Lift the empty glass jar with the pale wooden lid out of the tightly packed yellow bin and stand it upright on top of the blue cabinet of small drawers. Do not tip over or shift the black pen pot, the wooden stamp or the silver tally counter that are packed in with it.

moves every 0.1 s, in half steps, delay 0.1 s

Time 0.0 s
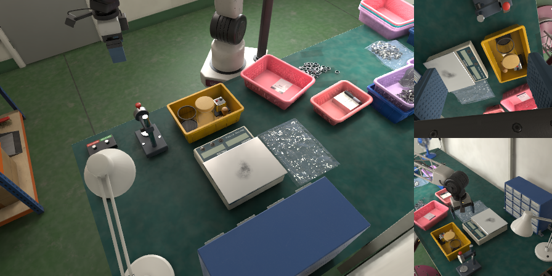C553 R421626429499600498473502596094e498542563

hold
R505506504500502503500
R513516510504504508500
R525532520507506513500
R538550526510508520500
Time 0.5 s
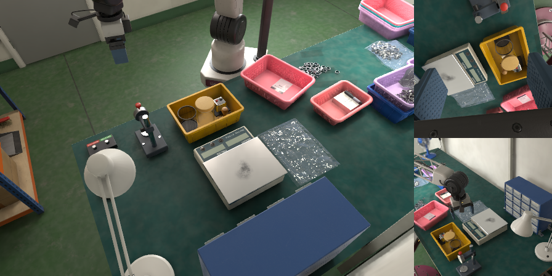C553 R422628430496600499474500597094e499542564

R549564535512510527500
R556570538511510531500
R559574541508508532500
R559576541506504532500
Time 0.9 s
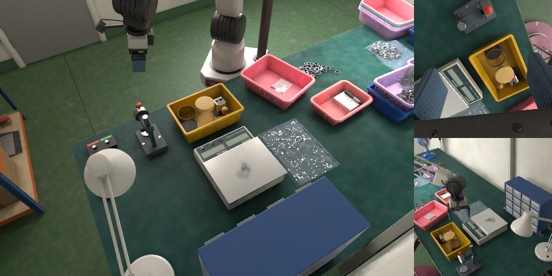C553 R433642438476597508483488598094e504542569

R559576541503502532500
R561576539500500533500
R562576540498496532500
R561576539495492529500
